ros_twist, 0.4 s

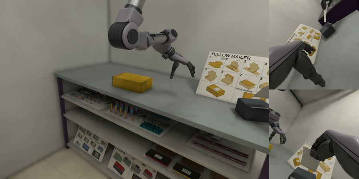R 296 -238 192, 40 79 -46, 40 30 87, 0, tips 15 41 124, 21 53 124, 5 51 126, -11 52 121, -28 49 109. L 280 180 153, 24 -2 -97, -63 75 -17, 96, tips 15 12 123, 26 -105 124, 5 -106 125, -16 -106 122, -40 -102 103. Base. Camera -595 -275 406, 69 64 -34, 69 -72 3

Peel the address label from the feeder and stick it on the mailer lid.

right_twist: {linear: {x: 0.000, y: 0.000, z: 0.000}, angular: {x: 0.00, y: 0.00, z: 0.00}}
right_gripper: {position: 0.000}
right_thumb: {thumb_x: 0.000, thumb_y: 0.000, thumb_z: 0.000}
right_index: {index_x: 0.000, index_y: -0.004, index_z: 0.000}
right_middle: {middle_x: 0.000, middle_y: 0.000, middle_z: 0.000}
right_ring: {ring_x: 0.000, ring_y: 0.000, ring_z: 0.000}
right_little: {little_x: 0.000, little_y: 0.000, little_z: 0.000}
left_twist: {linear: {x: 0.000, y: 0.000, z: 0.000}, angular: {x: 0.00, y: 0.00, z: 0.00}}
left_gripper: {position: 0.096}
left_thumb: {thumb_x: 0.000, thumb_y: 0.000, thumb_z: 0.000}
left_index: {index_x: 0.000, index_y: 0.000, index_z: 0.000}
left_middle: {middle_x: 0.000, middle_y: 0.000, middle_z: 0.000}
left_ring: {ring_x: 0.000, ring_y: 0.000, ring_z: 0.000}
left_little: {little_x: 0.000, little_y: 0.000, little_z: 0.000}
cmd_vel: {linear: {x: 0.000, y: 0.000}, angular: {z: 0.000}}
